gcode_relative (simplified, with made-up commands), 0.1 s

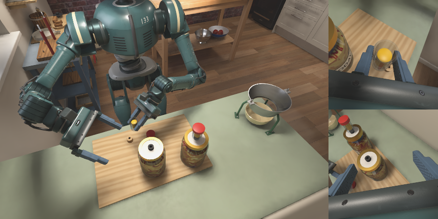R 584 -190 1111, 40 70 -59, 87 -50 0, 108. L 438 -106 971, 27 -75 -61, -94 -35 1, 37. Base. Camera 892 -128 1567, -62 22 -76, 35 94 -1

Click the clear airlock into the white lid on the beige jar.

T2 G91 G1 X11.3 Y12.6 Z14.6 A0.0 B0.0 C1.5 S18.2
